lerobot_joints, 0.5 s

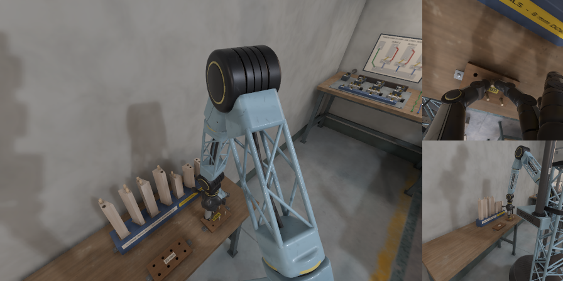R joints -15 37 1 132 -26 10 76, 524 118 41, 5 -5 -100, 83 -56 7, 7, tips 0 -16 176, 30 114 166, 0 13 178, -30 112 166. Torso joints 466. Base. Camera 25 193 908, 76 -10 -64, -13 -99 0
{"j1.pos": -15.1, "j2.pos": 36.8, "j3.pos": 1.4, "j4.pos": 131.7, "j5.pos": -25.9, "j6.pos": 10.4, "j7.pos": 75.6, "grip.pos": 4, "thumb_x.pos": 0.0, "thumb_y.pos": -16.5, "thumb_z.pos": 175.6, "index_x.pos": 30.3, "index_y.pos": 114.4, "index_z.pos": 165.7, "middle_x.pos": 0.0, "middle_y.pos": 13.3, "middle_z.pos": 178.4, "ring_x.pos": -30.3, "ring_y.pos": 112.3, "ring_z.pos": 166.3, "t1.pos": 466.4, "forward.pos": 0.0, "left.pos": 0.0, "turn_left.pos": 0.0}

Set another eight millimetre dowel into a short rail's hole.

{"j1.pos": -15.1, "j2.pos": 36.8, "j3.pos": 1.4, "j4.pos": 131.7, "j5.pos": -25.9, "j6.pos": 10.4, "j7.pos": 75.6, "grip.pos": 10, "thumb_x.pos": 0.0, "thumb_y.pos": -22.8, "thumb_z.pos": 175.5, "index_x.pos": 30.3, "index_y.pos": 115.0, "index_z.pos": 165.5, "middle_x.pos": 0.0, "middle_y.pos": 16.4, "middle_z.pos": 178.4, "ring_x.pos": -30.3, "ring_y.pos": 112.5, "ring_z.pos": 166.1, "t1.pos": 466.3, "forward.pos": 0.1, "left.pos": 0.0, "turn_left.pos": 0.0}
